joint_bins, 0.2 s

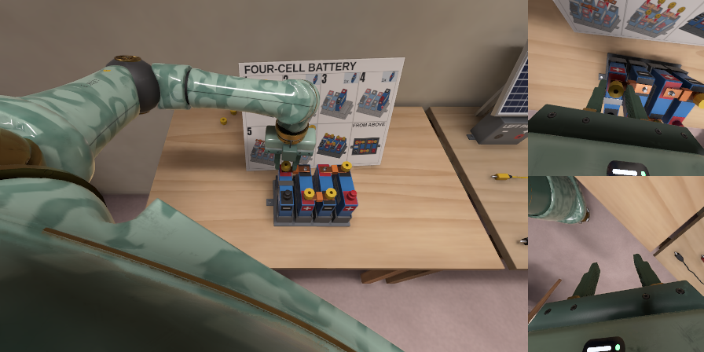R joints 78 69 -85 113 -130 100 108, 403 -342 227, 1 0 -100, 100 -7 1, 60. L joints 66 38 -82 103 99 -103 123, 426 164 145, 0 0 -100, 44 -90 0, 34. Torso joints 426. Base. Camera 98 35 648, 45 27 -85, 52 -86 0

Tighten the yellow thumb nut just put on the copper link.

128 128 128 128 128 128 128 140 128 128 128 128 128 128 127 10 128 128 128 128
